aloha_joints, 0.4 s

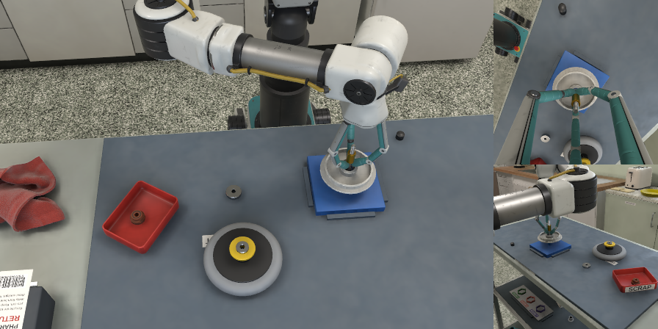R joints 100 17 -87 79 -87 96 -117, 567 40 96, 0 0 -100, 100 -3 0, 4, tips 0 -7 197, 6 2 197, -10 6 199. Torso joints 279. Camera 1156 -205 928, -58 4 -81, 9 100 -2
[1.754, 0.303, -1.510, 1.372, -1.512, 1.667, -2.036, 0.02, 0.000, -0.007, 0.197, 0.006, 0.002, 0.197, -0.010, 0.006, 0.199, 0.279]

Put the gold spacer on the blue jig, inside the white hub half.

[1.769, 0.298, -1.504, 1.360, -1.499, 1.689, -2.049, 0.06, 0.000, -0.011, 0.198, 0.009, 0.005, 0.197, -0.013, 0.007, 0.199, 0.279]
